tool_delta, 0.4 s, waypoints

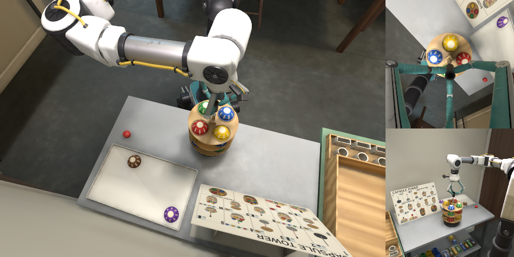R 63 602 343, -2 100 1, -100 -2 -9, 18, tips 0 -14 166, 13 8 167, -14 8 167. Base. Camera 879, -1 91 41, 100 1 0

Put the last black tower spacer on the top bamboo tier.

R502496503500500501486t500506497i493496496m507496496 B500500500
